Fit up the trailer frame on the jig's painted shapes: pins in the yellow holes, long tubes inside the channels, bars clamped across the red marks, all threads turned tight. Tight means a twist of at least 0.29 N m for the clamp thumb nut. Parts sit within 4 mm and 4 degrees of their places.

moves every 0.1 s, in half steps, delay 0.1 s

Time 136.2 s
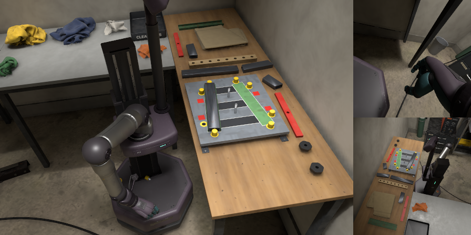C544 R451833428510597523593500462029t514516624i515577626m506544574r490540566l478539560e419695413

R500556537513452497500
R497554547511454499500
R495554559511454499500
R493554570513454500500
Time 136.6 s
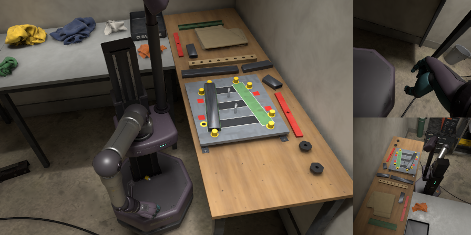C544 R451842434503595532599500489029t514516624i515577625m506544574r490540566l478539560e427707408

R493554583513454500500
R492552597514454502500
R490550609514456502500e547576490
R489548619513458503500e542578493
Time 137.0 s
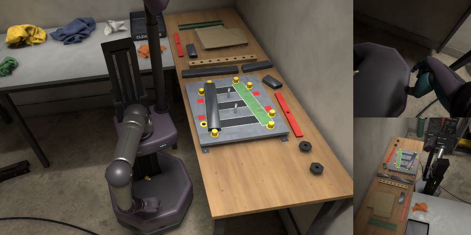C544 R449852449493592539599500517029t514516624i515577625m506544574r490540566l478539560e436719404

R487546625513458503500e541578498
R489544629513460506500e544584503
R489544629513460506500e549586507
R487546630512460507500e557592513
